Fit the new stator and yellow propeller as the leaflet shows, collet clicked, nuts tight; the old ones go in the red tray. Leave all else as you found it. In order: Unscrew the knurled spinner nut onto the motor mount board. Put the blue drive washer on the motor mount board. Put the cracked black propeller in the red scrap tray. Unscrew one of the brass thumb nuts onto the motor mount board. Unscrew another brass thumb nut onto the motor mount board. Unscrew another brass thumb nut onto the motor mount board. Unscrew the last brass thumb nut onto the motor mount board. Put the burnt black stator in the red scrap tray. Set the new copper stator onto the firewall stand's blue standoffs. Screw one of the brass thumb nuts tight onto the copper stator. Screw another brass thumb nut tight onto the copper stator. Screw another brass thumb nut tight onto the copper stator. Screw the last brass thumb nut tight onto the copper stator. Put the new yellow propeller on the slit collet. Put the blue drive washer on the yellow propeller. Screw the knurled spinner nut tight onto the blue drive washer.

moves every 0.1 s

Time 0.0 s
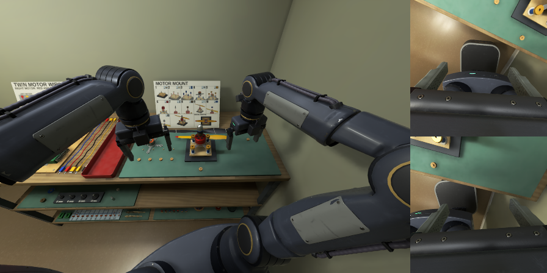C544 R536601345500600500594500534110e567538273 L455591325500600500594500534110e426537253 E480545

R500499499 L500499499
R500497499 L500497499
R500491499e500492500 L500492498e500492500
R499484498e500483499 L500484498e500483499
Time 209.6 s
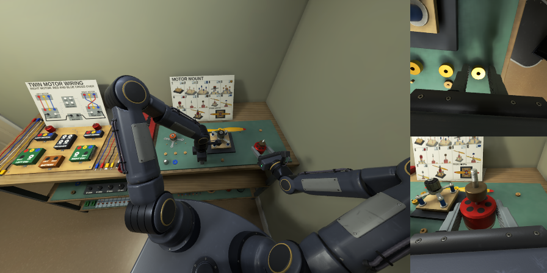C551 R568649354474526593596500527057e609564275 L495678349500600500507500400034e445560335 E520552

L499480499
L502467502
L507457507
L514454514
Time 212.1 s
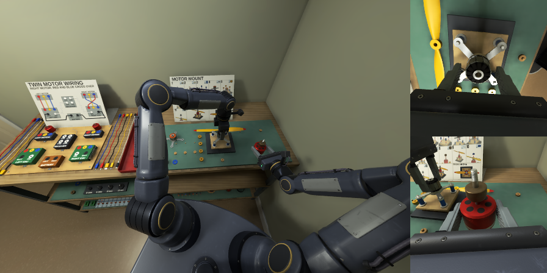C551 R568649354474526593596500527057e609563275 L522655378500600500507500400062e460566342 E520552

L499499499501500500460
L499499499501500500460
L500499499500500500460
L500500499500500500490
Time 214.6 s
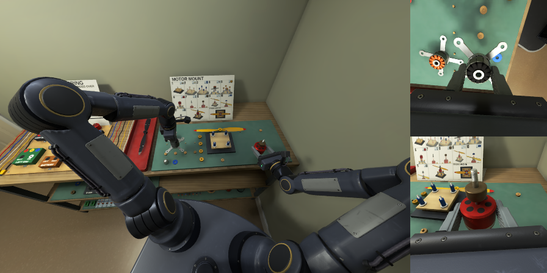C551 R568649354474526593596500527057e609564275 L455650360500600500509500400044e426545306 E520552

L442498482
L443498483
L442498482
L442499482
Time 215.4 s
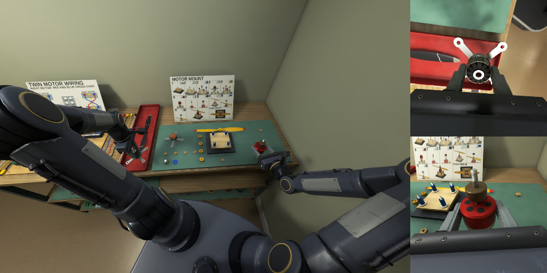C551 R568649354474526593596500527057e610564275 L410654347501600500510500401044e424541292 E520552

L482526493
L493522496501500501500
L499512498
hold
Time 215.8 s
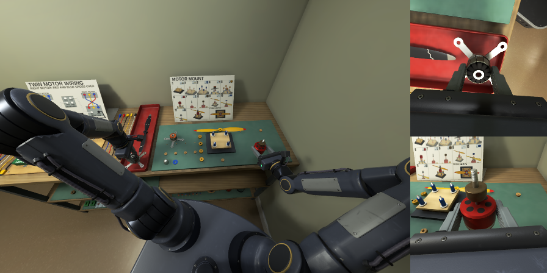C551 R568649354474526593596500527057e610564275 L405664345500600500510500401044e420545296 E520552

hold
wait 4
L501498500
hold
hold
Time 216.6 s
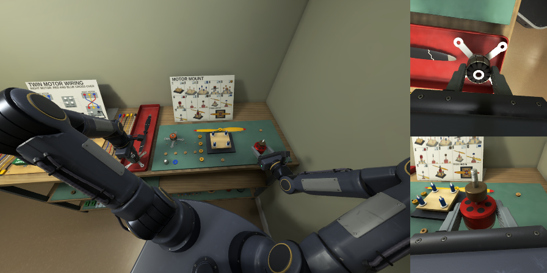C551 R568649354474526593596500527057e610564275 L405664346500600500510500401044e420545296 E520552

hold
L512500495
L525501492
L536500490
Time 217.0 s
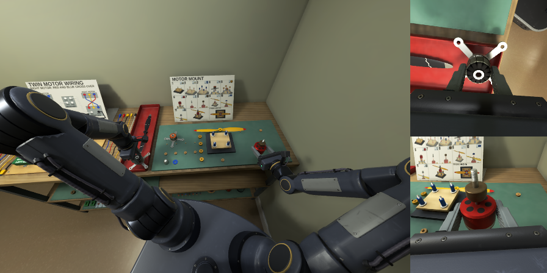C551 R568649354474526593596500527057e610564275 L412664344500600500510500401044e421544296 E520552

L541501489
L533504491
L521507494
L509514497e491508510
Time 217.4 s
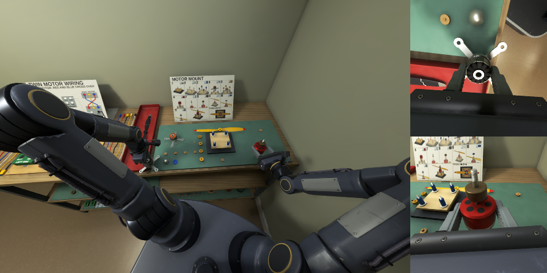C551 R568649354474526593596500527057e609564275 L424666341500600500510500401044e423543296 E520552

L503519498
L499521498
L498517498
L498516498
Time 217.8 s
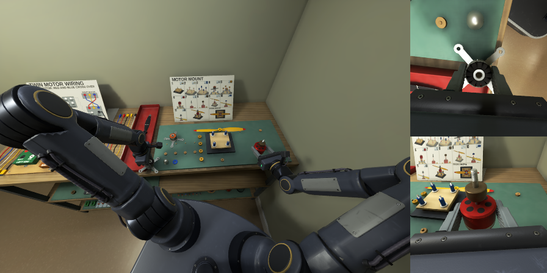C551 R568649354474526593596500527057e609564276 L425671341499600501510501400044e420546300 E520552

hold
hold
L498501498
L497490499
L495479500499500498500
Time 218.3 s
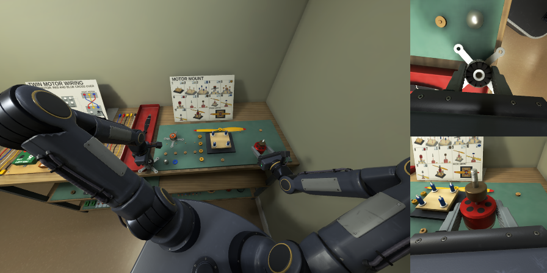C551 R568649354474526593596500527057e610564275 L425670340500600500510500401044e421545298 E520552

L492474500500500497500
L483483503501501493500
L473495507501501488500
L462504511502501483500
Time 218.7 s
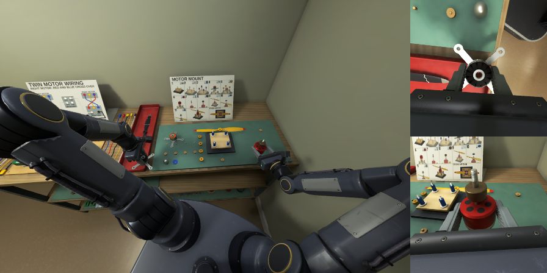C551 R568649354474526593596500527057e609564275 L418663343511599500509499400044e421544294 E520552

L457506512502502481500
L464505509502502485500
L476503506502501490500
L489500502
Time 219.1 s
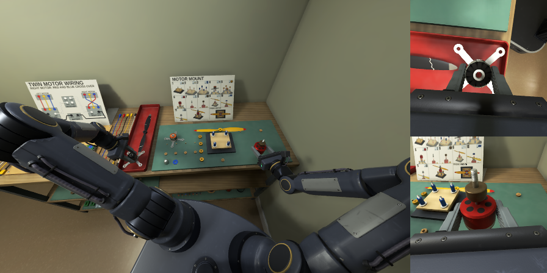C551 R568649354474526593596500527057e610564275 L403666347534594503507500400044e408554297 E520552

L497499499500500499500
hold
hold
L500507500
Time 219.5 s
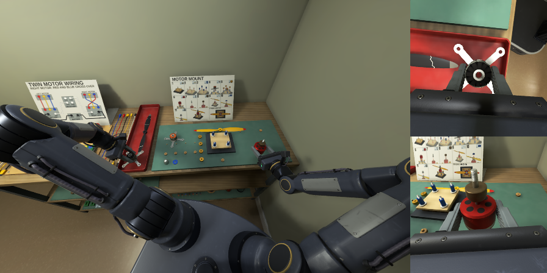C551 R568649354474526593596500527057e610564275 L402666347535594502507500400044e407555297 E520552

L501516500
L501519499
L500516499
L501512499
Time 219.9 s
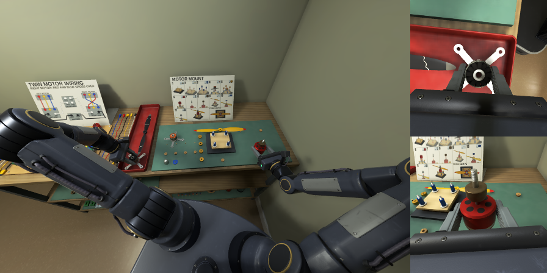C551 R568649354474526593596500527057e610564275 L402674347535594502507500400044e403559300 E520552

L500507499
L501503498
hold
hold
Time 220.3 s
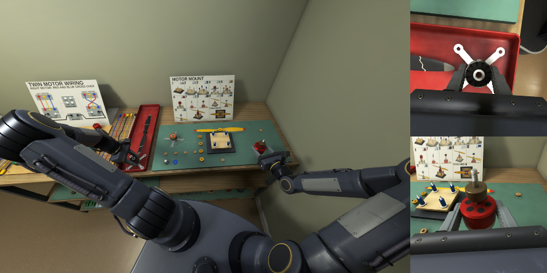C551 R568649354474526593596500527057e610564275 L402676347535594502507500400044e402561301 E520552

L500500499500500500519
hold
hold
hold
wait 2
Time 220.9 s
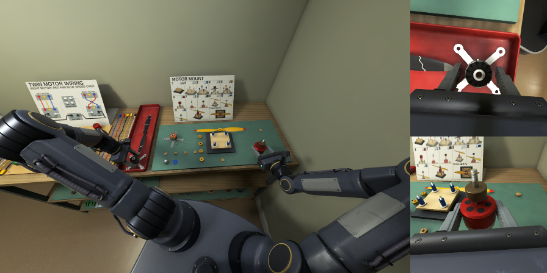C551 R568649354474526593596500527057e610564275 L402677348535594502507500400063e402561301 E520552

hold
hold
L501492499
L501481499
L502472500
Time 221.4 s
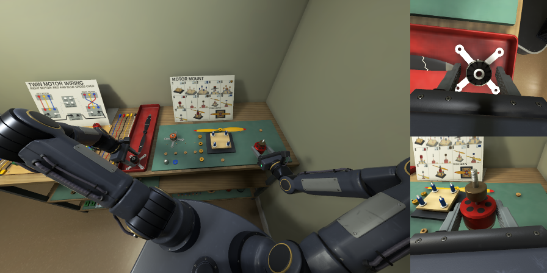C551 R568649354474526593596500527057e610564275 L402673348535594502507500400063e404558300 E520552

L504469501500498501500
L510473507500496502500
L519483514500493504500
L529492522499489506500
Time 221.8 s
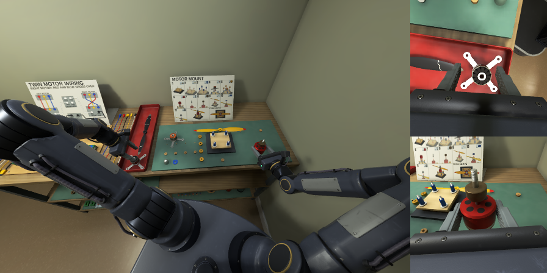C551 R568649354474526593596500527057e610564275 L407662351531595504514500401063e411551298 E520552

L536497528498486507500
L542499532498484508500
L544499533498483509500
L543499533497482509500
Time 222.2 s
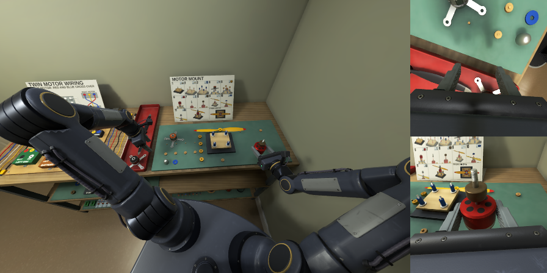C551 R568649354474526593596500527057e610564275 L424662365518598507536500407063e418549305 E520552

L542499532496482508500
L542499531496483507500e518509532
L542499530496484507500e520511533
L535499525496486506500
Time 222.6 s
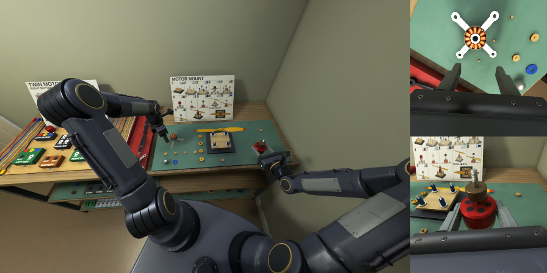C551 R568649354474526593596500527057e609564275 L443662379504600503559500419063e427553319 E520552

L525499517497490504500
L515499509498494502500
L506499503500497501500
L500499500
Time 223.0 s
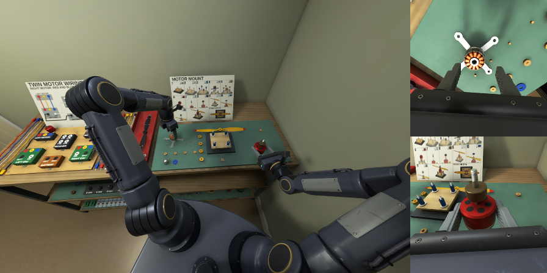C551 R568649354474526593596500527057e609564275 L450662384500600500567500425063e432555325 E520552

hold
hold
L499504504500501500500
L498509507500502500500
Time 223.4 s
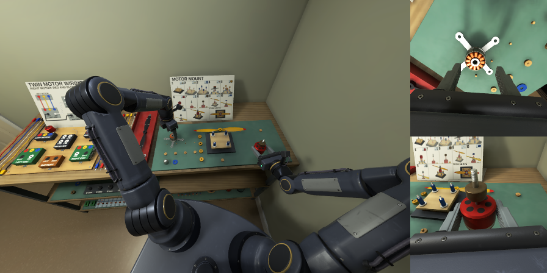C551 R568649354474526593596500527057e609564275 L450662386500600500566500425063e432556326 E520552

L498515505
L499518501500501500500
L500518499
L500515499
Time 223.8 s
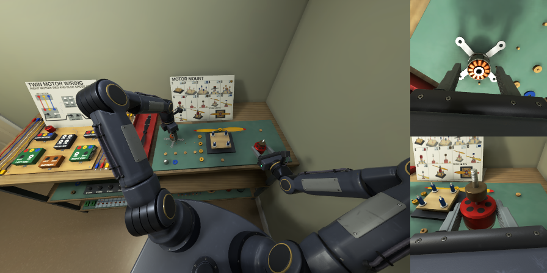C551 R568649354474526593596500527057e609564275 L449670387500600500565500424063e432560330 E520552

L500508499
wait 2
L500499499500500500460
L500499499500500500460
L501499499500500500460
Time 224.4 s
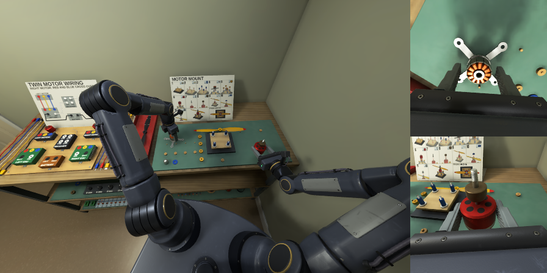C551 R568649354474526593596500527057e609564275 L449672387500600500565500424063e432561331 E520552

hold
L500499499
L499499499500500500460
L499499499500500500490
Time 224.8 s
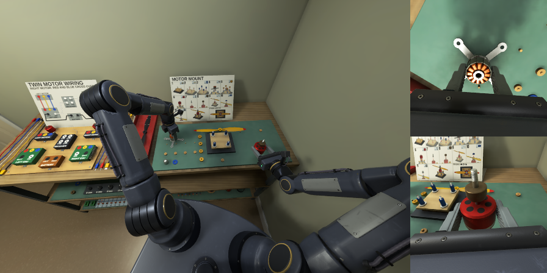C551 R568649354474526593596500527057e609564275 L450672387500600500565500424044e432561331 E520552

L500499499500500500490
L500499499500500500490
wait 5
L500485499500501500500
L502470499500502500500
L511459498501506500500
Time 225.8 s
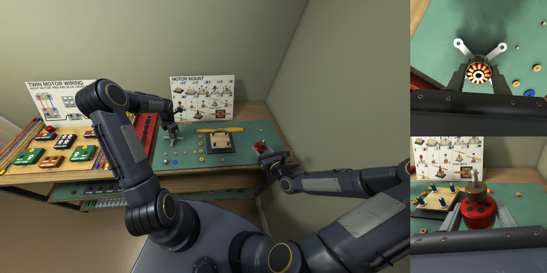C552 R568649354474526593596500527057e609564275 L450668387500600500564500423044e432558328 E520552

L522457496501510500500
L536464495500512500500
L549474494500513500500
L557486493500514500500
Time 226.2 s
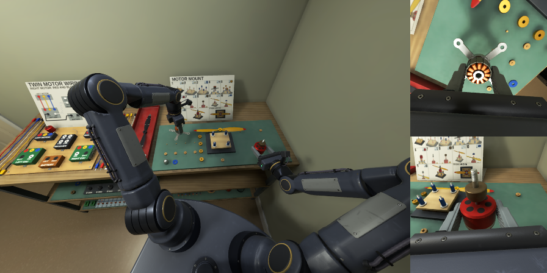C551 R568649354474526593596500527057e609564275 L465651385500600500550500413044e436552324 E520552

L561494492500514500500
L561498493500514500500
L562498493500514499500
L560498492500514499500e526511517
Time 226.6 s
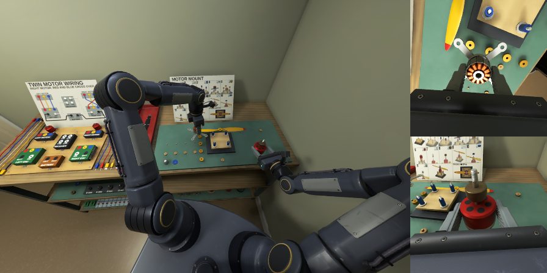C551 R568649354474526593596500527057e609564275 L488650383500600500532500405044e447554329 E520552

L559498492500514500500e528512517
L558498492500513500500
L552499493500511499500
L535501495500507499500
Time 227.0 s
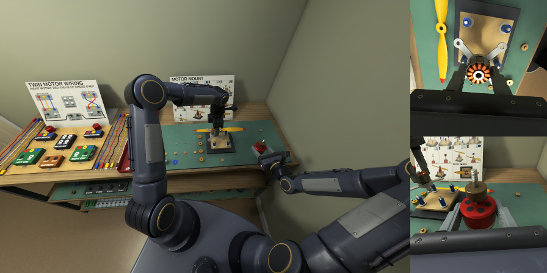C551 R568649354474526593596500527057e609564275 L516650379500600500511500401044e459559336 E520552

L521503497501504500500
L508502498
L501499499
hold
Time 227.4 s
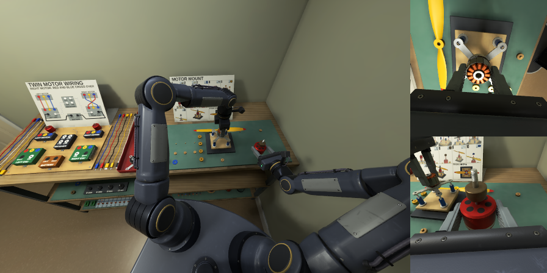C551 R568649354474526593596500527057e609564275 L522651379500600500507500400044e464561337 E520552

hold
hold
hold
L499499499
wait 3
L499503498
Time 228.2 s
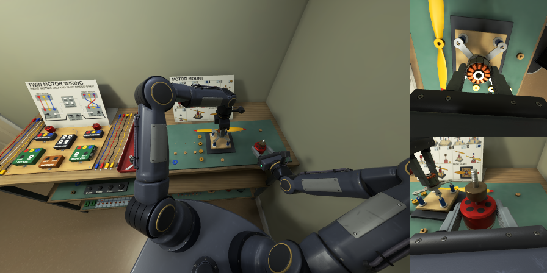C551 R568649354474526593596500527057e609564275 L522652379500600500507500400044e464561337 E520552

L499507498
L499508499
L499507499
L499504498
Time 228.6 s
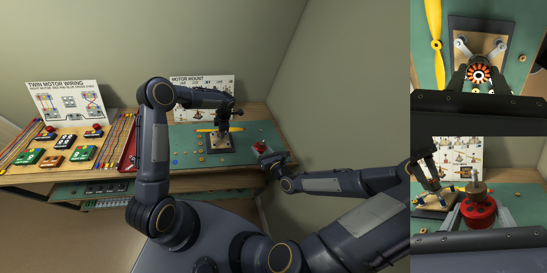C551 R568649354474526593596500527057e609564275 L522655378500600500507500400044e464562338 E520552

hold
hold
L499500499500500500519
hold
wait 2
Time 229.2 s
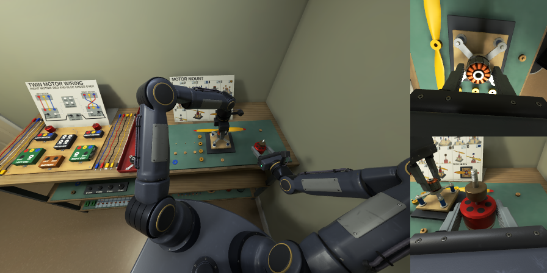C551 R568649354474526593596500527057e609564275 L522656378500600500507500400059e464562338 E520552

hold
hold
L500494499
L499483499
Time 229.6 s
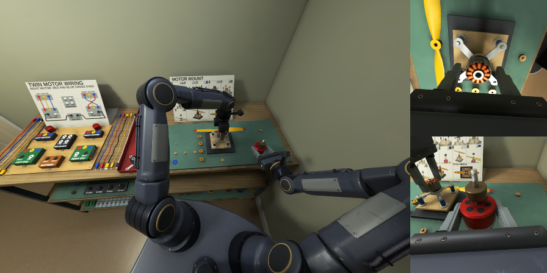C551 R568649354474526593596500527057e609564275 L522655378500600500507500400063e464562338 E520552

L495479496500500500472
L488484493
L476493487
L463499480
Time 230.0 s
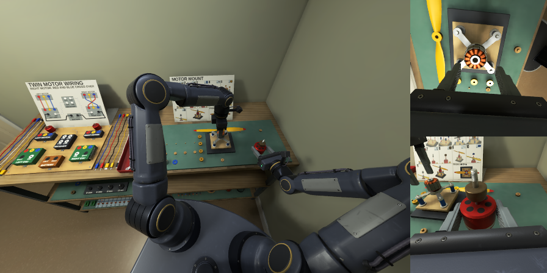C551 R568649354474526593596500527057e609564275 L517648375500600500507500400063e459557333 E520552

L455507475
L453516474
L461525478
L471535484
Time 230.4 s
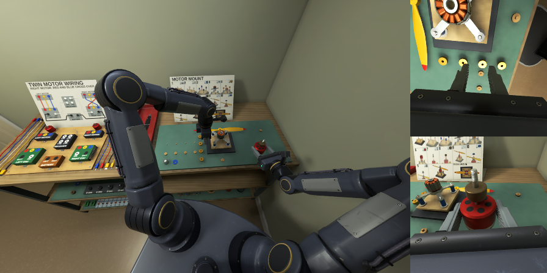C551 R568649354474526593596500527057e609564275 L498655366500600501507501400035e447551326 E520552

L481537489
L491530494
L497518497
L499507498
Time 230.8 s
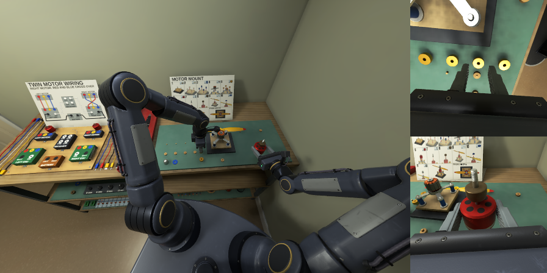C551 R568649354474526593596500527057e609564275 L493669363500600500507500400035e447555330 E520552

hold
hold
hold
L501508500
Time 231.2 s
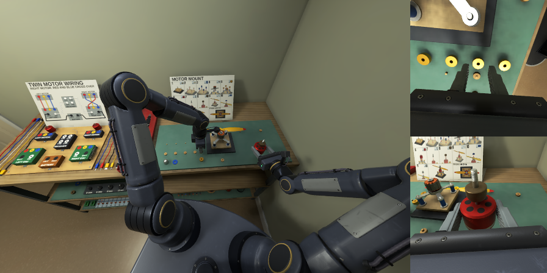C551 R568649354474526593596500527057e609564275 L493669363500600500507500400035e447555330 E520552

L501516500
L500518500
L500515500e502511510
L500509499
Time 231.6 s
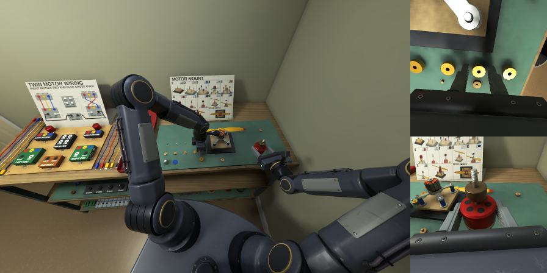C551 R568649354474526593596500527057e609563275 L493677363500600500507500400035e449559335 E520552

hold
hold
L499499499500500500466
hold
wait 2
